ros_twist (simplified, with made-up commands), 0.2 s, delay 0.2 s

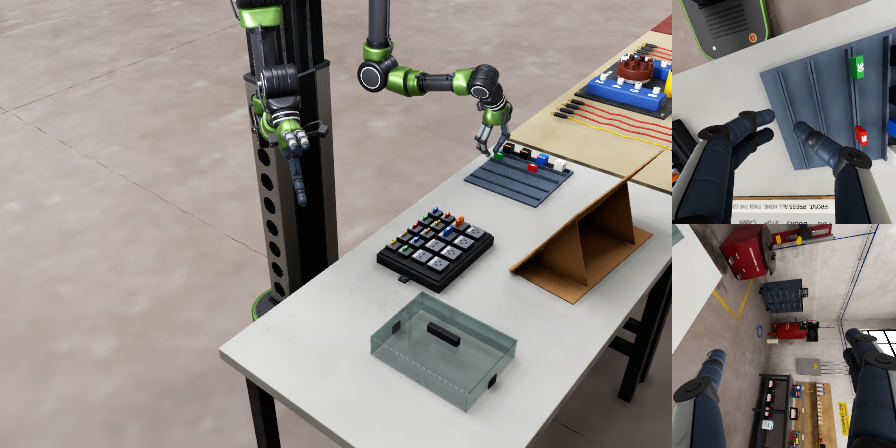R 503 -468 1259, 85 -49 -17, 15 -8 99, 126, tips 0 -75 146, 12 74 147, -12 74 147. L 407 344 938, -1 -10 -100, 28 95 -10, 20, tips 0 19 145, 12 -18 147, -12 -18 147. Base. Camera 1425 -1189 1966, -61 54 -58, 68 73 -4

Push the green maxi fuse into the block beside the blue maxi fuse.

right_twist: {linear: {x: 0.000, y: 0.000, z: 0.000}, angular: {x: 0.00, y: 0.00, z: 0.00}}
right_gripper: {position: 0.126}
right_thumb: {thumb_x: 0.000, thumb_y: 0.000, thumb_z: 0.000}
right_index: {index_x: 0.000, index_y: 0.000, index_z: 0.000}
right_middle: {middle_x: 0.000, middle_y: 0.000, middle_z: 0.000}
left_twist: {linear: {x: -0.059, y: 0.165, z: -0.071}, angular: {x: 0.00, y: 0.02, z: 0.59}}
left_gripper: {position: 0.020}
left_thumb: {thumb_x: 0.000, thumb_y: 0.000, thumb_z: 0.000}
left_index: {index_x: 0.000, index_y: 0.000, index_z: 0.000}
left_middle: {middle_x: 0.000, middle_y: 0.000, middle_z: 0.000}
cmd_vel: {linear: {x: 0.000, y: 0.000}, angular: {z: 0.00}}
